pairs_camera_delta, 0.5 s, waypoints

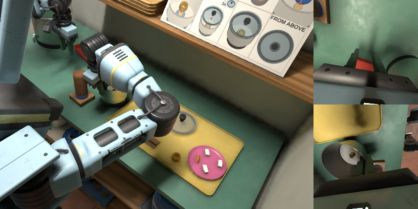R -200 -50 973, -4 63 78, -59 61 -53, 7. L -380 -233 1099, -12 70 71, -77 -52 38, 40. Base. Camera 1505, 12 -70 -71

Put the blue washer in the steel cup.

R: position x=+0 y=-6 z=-8 rotation rx=+0.3 ry=+0.1 rz=-0.1 grip=+14 | L: position x=+0 y=+0 z=+0 | base forward=+0 left=+0 turn_left=+0.0
